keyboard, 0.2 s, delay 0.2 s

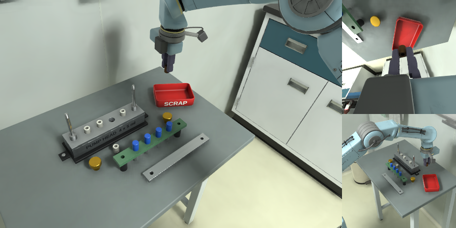R 26 378 588, 0 100 0, -57 0 82, 14. Camera 527, 6 69 72, 100 -8 0

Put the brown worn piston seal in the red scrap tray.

> d8 f36 w7 x14
